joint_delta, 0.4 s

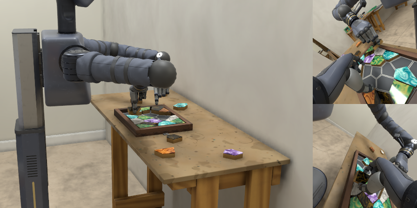R joints 93 45 -107 137 71 -33 15, 318 -5 91, 0 17 -99, 10 98 17, 22, tips 15 20 124, 15 69 125, 7 45 64, -10 41 58, -22 41 52. L joints 75 47 -82 101 122 -64 -62, 444 87 87, -9 -17 -98, 27 95 -19, 47, tips 15 -4 124, 15 -89 125, 6 -44 74, -10 -41 64, -21 -40 57. Torso joints 694. Base. Camera -54 -1759 623, 25 93 -28, 97 -26 1

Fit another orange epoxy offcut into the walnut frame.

R415322554403382506609485t500508499i501492498m500500500r500500500l500500500 L509726481605405629688499t500500500i500500500m500500500r500501502l500500502 T501 B500500500
